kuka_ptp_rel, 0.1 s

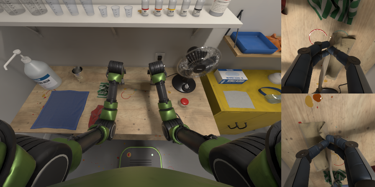R joints -16 21 103 -13 -86 -163, 606 -92 1020, -1 0 -100, -100 8 1, 0, tips 0 -6 144, 12 3 145, -12 4 146. L joints -10 20 103 -9 -84 -168, 614 144 1016, -1 0 -100, 100 8 -1, 0, tips 0 7 145, 12 -4 146, -12 -3 146. Torso joints 686. Base. Head 0 58. Camera 103 0 1677, 53 0 -85, 0 -100 0

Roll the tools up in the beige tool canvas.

R: PTP_REL {A1 0.31, A2 1.11, A3 -1.39, A4 0.23, A5 0.09, A6 -0.21}
L: PTP_REL {A1 0.10, A2 1.17, A3 -1.49, A4 0.12, A5 -0.03, A6 -0.06}
